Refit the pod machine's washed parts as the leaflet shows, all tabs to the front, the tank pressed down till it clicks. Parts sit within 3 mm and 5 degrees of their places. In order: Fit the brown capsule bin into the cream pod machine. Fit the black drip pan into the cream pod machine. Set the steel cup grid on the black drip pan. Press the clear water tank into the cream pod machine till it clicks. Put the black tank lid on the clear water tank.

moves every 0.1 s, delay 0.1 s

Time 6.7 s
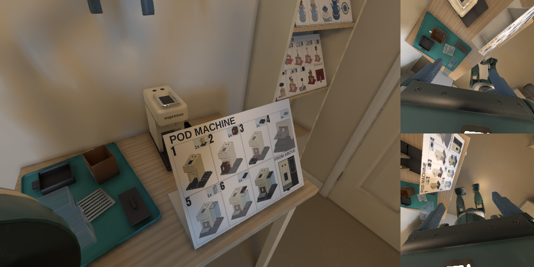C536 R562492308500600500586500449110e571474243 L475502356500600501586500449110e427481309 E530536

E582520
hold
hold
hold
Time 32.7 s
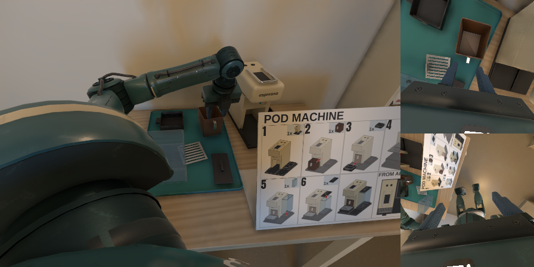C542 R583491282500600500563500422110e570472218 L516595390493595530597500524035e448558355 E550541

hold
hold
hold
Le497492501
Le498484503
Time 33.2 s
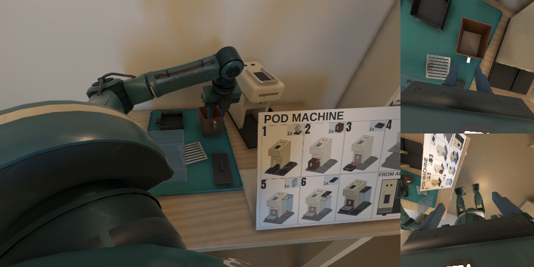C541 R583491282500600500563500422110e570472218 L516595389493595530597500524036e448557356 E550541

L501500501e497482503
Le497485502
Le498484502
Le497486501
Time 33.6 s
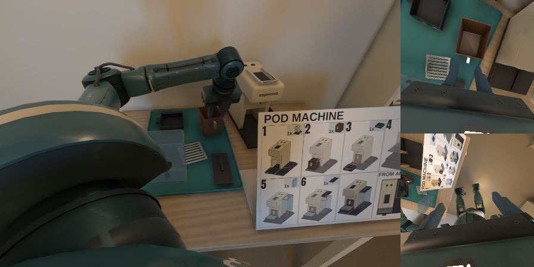C541 R583491282500600500563500422110e570472218 L516595389493595530597500524036e447552356 E550541

Le497485501
Le498486501
Le499487501
hold
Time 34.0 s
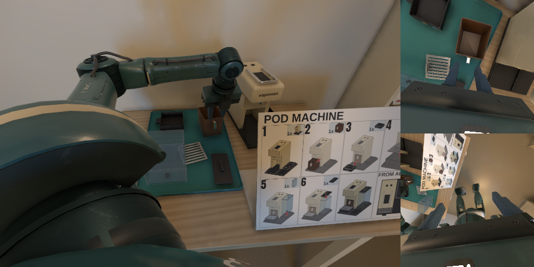C541 R583491282500600500563500422110e570472218 L516596390493595530597500524036e446544357 E550541

Le499495500
hold
hold
hold
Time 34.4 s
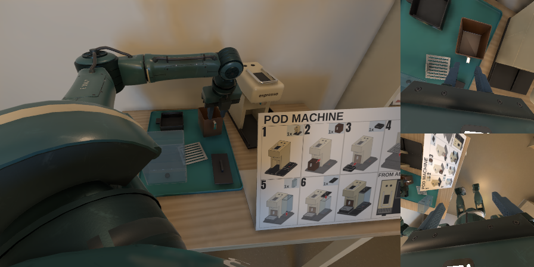C541 R583491282500600500563500422110e570472218 L516596389493595530597500524036e446543357 E550541

L500508501
L500516502
L500521503
L501522504501499500500
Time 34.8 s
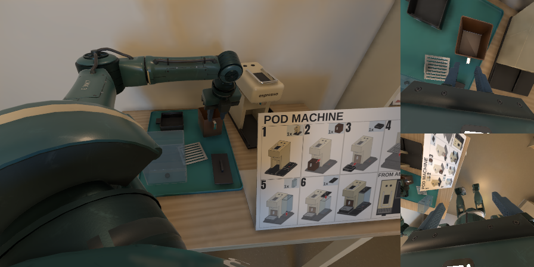C541 R583491282500600500563500422110e570472218 L516599390493595530597500524036e447544357 E550541

L501522504
L500520503
L499517503
L499514503
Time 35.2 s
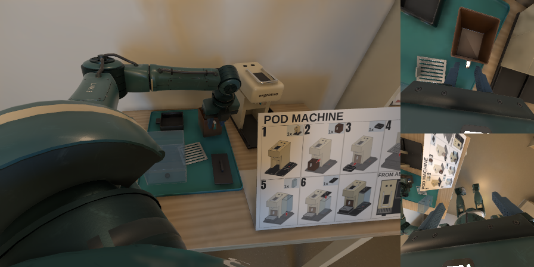C542 R583491282500600500563500422110e570472218 L516608391492595530597500525036e448547357 E550541

L500511502
L500508501
L500505501
hold
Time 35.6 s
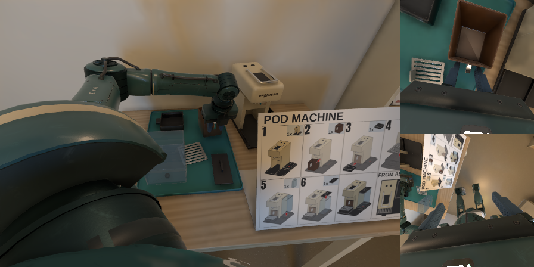C541 R583491282500600500563500422110e570472218 L516613392492595530597500525036e448548357 E550541

hold
L500499500500500500464
hold
hold
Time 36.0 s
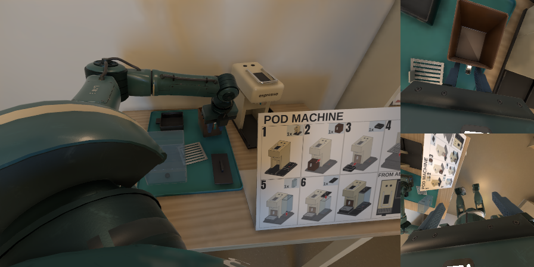C541 R583491282500600500563500422110e570472218 L516613393492595531597500525025e448548357 E550541

hold
hold
hold
hold
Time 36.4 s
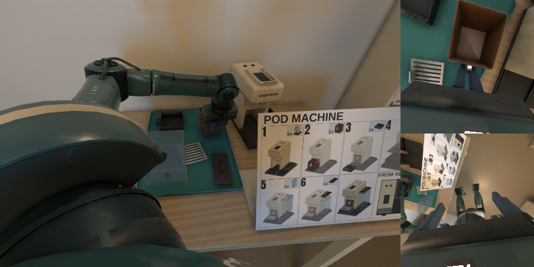C541 R583491282500600500563500422110e570472218 L516613393492595530597500525010e448548357 E550541

hold
L500496500
L500492500
L500486500
L500483500
L500481500
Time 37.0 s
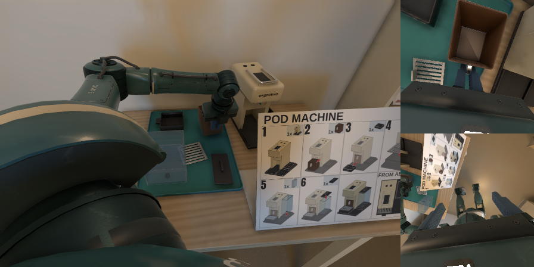C542 R583491282500600500563500422110e570472218 L516609392492595530597500525010e448547357 E550541

L500483500e500492501
L500490500
hold
hold
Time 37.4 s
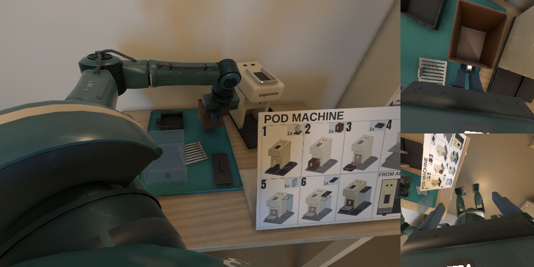C541 R583491282500600500563500422110e570472218 L516603393492595530597500525009e448545357 E550541

hold
hold
L507499490500497500500
L514498480500494500500
L523497471500492500500
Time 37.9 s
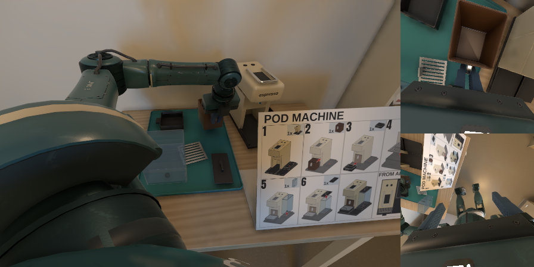C542 R583491282500600500563500422110e570472218 L518603390492595530596500528009e450545358 E550541

L529496468500490500500
L537496475499487500500
L543496483498485500500
L544492484497484500500
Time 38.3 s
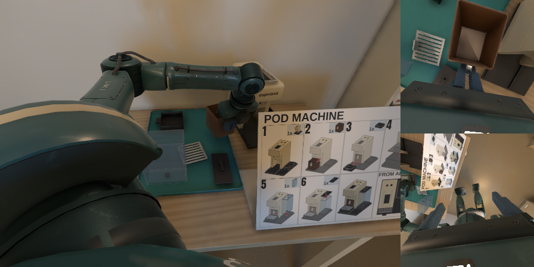C541 R583491282500600500563500422110e570472218 L531602379487595527590500543009e466547360 E550541

L541490481497486500500e546497499
Re500499500 L539497485498494499500
L538507493499504499500
L533510503500515499500
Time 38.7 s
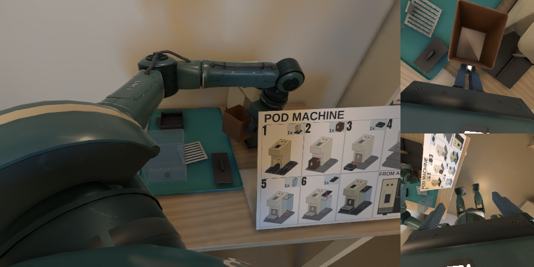C541 R583490282500600500563500422110e570472218 L546599373483596522583502556009e480546359 E550541

L527508509501522499500
L518504510501525498500
L512503509501523499500
L510506506502514499500
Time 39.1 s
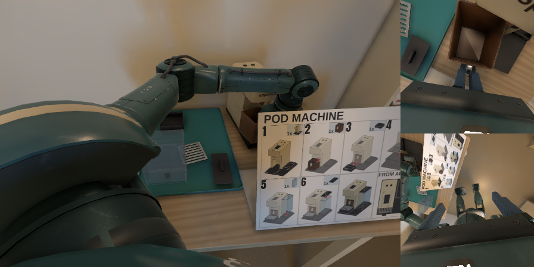C542 R583491282500600500563500422110e570472218 L558603375491596525595501532009e487548357 E550541

L510509503
L507508501501501500500
hold
hold
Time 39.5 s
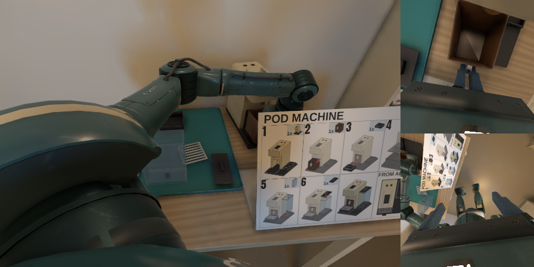C542 R583491282500600500563500422110e570472218 L561606376495596528598500519009e489549357 E550541

hold
hold
L498502502501503501500
L495506504502507501500
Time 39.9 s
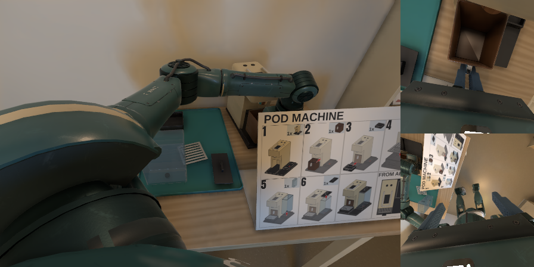C541 R583491282500600500563500422110e570472218 L561606377495596529598500518009e489549357 E550541

L493508506503508500500
L493507506502507500500
L495504507501505500500
L496503509
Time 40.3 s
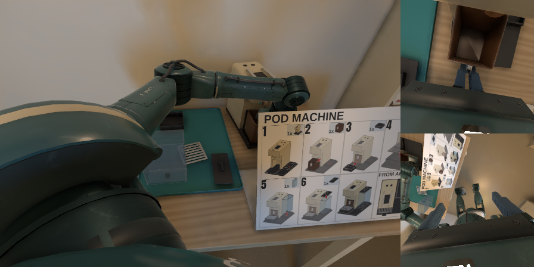C542 R583491282500600500563500422110e570472218 L559609379497595531600500508009e486550358 E550541

L497501507
L497500503
L498500501501498500500
L500500502501497500500
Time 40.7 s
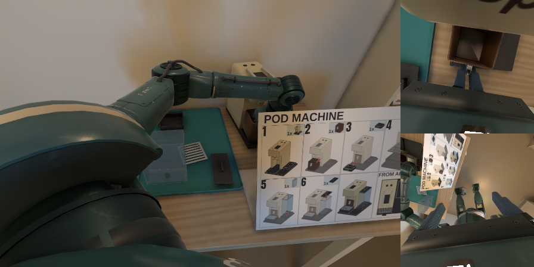C542 R583491282500600500563500422110e570472218 L558609381498595532600500508010e484550358 E550541

L502500504500495501500
L503500506500493500500
L504500507500492500500
L504500507500493500500
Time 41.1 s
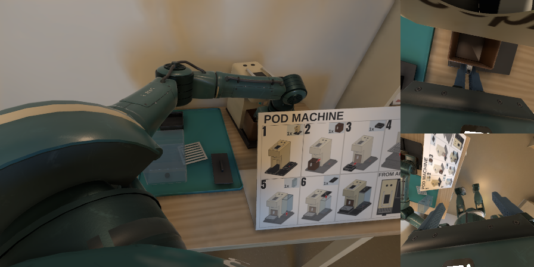C542 R583491282500600500563500422110e570472218 L559609384495595531599500516010e487551357 E550541

L503500506
L501499504
L500499502501500500500
hold
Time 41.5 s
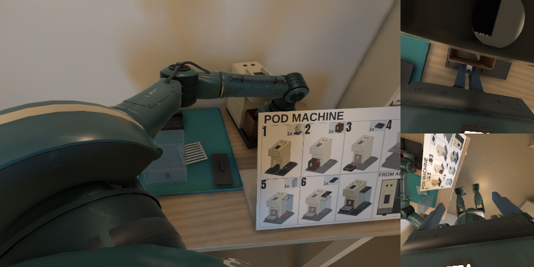C542 R583491282500600500563500422110e570472218 L560609385494595531598500520010e489551357 E550541

hold
L500500500500500500513
hold
hold
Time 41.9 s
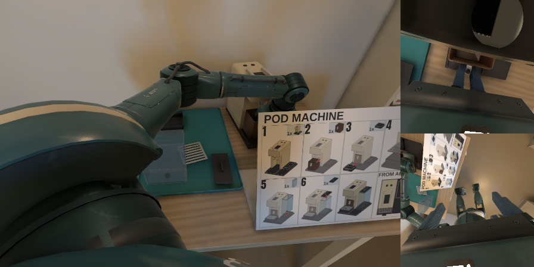C541 R583491282500600500563500422110e570472218 L560609385494595531598500520017e489551357 E550541

hold
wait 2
L500507500
L500513501
L499515504501500501500
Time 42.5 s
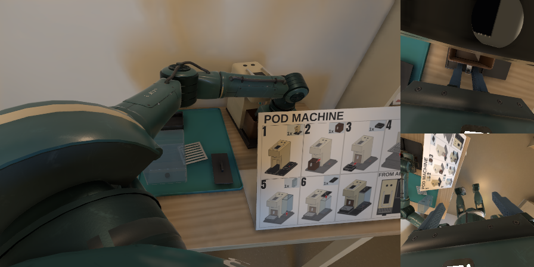C541 R583491282500600500563500422110e570472218 L560611386494595531598500520023e489552356 E550541

L499512507505500501500
L498508510513500503500
L497503514519501504500e505498499
L496500519523501505500
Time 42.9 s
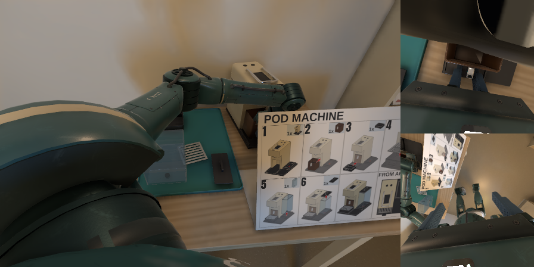C542 R583491282500600500563500422110e570472218 L559616389491590543598500520023e491553356 E550541

L495499523524500505500
L495500523522500504500
L496500523519500504500
L496500520516500503500
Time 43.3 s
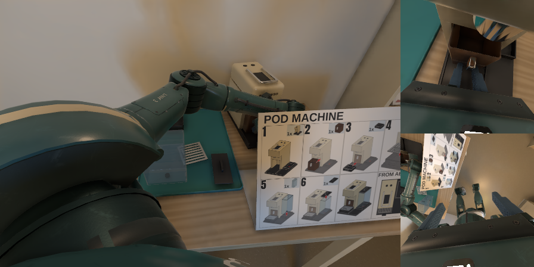C541 R583491282500600500563500422110e570472218 L558615397487573567598500519023e493554355 E550541

L497500516513500503500
L497500513509501502500
L498500510507501501500
L498500506
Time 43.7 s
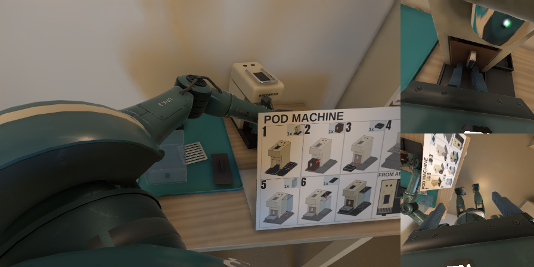C541 R583491282500600500563500422110e570472218 L556615405484558580598500519023e495556353 E550541

hold
hold
hold
L500500493497499500500
L500499484494499500500
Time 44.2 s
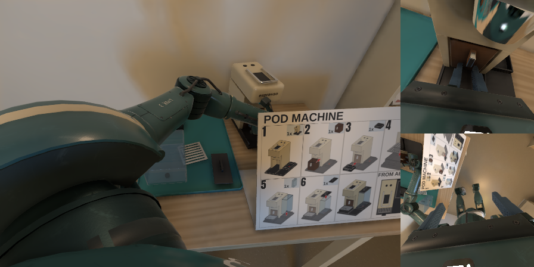C541 R583491282500600500563500422110e570472218 L556615405485556582598500518023e496557353 E550541

L494498478489500499500e488492506
L482496479485500499500e476486511
L469494483486499499500
L460494486489499500500
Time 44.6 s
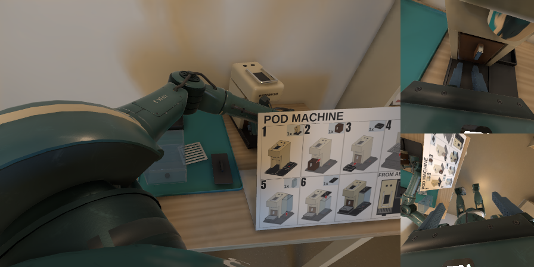C541 R583491282500600500563500422110e570472218 L553614398485567573598502519023e490553356 E550541

L452494490491499500500
L448495492491499500500
L443498495489499500500
L441502498486500500500e442487497
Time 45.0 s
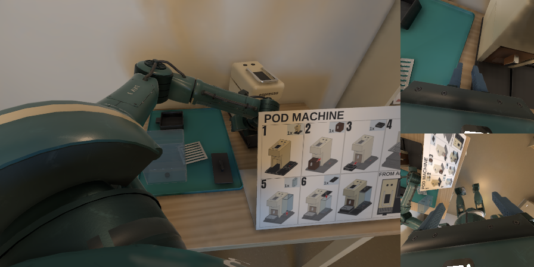C541 R583490282500600500563500422110e570472218 L532612393485578561598504519023e465549360 E550541

L440503502484501499500
L440501504483501499500
L440499503484500499500
L441496502485500498500
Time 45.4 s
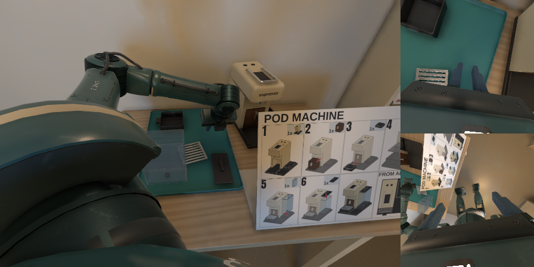C541 R583490282500600500563500422110e570472218 L510613394486588545598507517023e446545357 E550541

L441496501486501498500
L442497499486501498500
L442498495487501498500
L442497493489502497500
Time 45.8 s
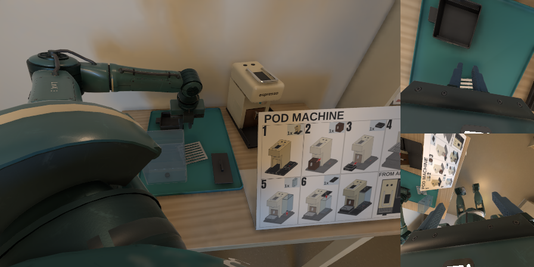C541 R583490282500600500563500422110e570472218 L482612394489597523599508514023e422540345 E550541

L445496490490502497500
L450496489492502498500
L457498490492502498500
L465500492493502497500
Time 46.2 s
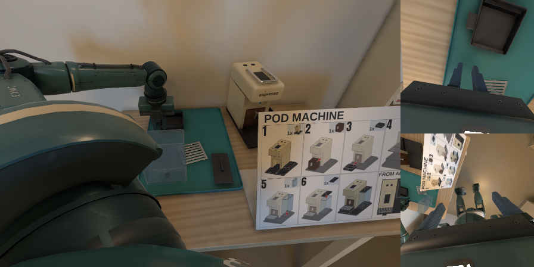C541 R583490282500600500563500422110e570472218 L462610390493599511599505511023e411538336 E550541

L476503494493502496500e490500488
L486505496494502496500e496503494
L494504499496502498500
hold
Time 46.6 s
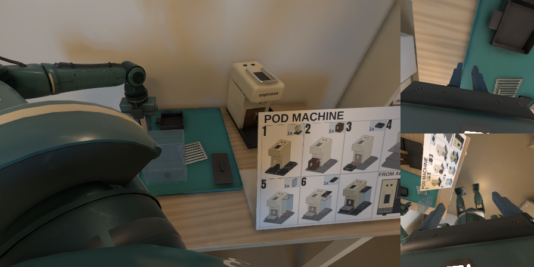C541 R583491282500600500563500422110e570472218 L451611388499600501600501507023e407537330 E550541

hold
hold
hold
L499508499
L499516498
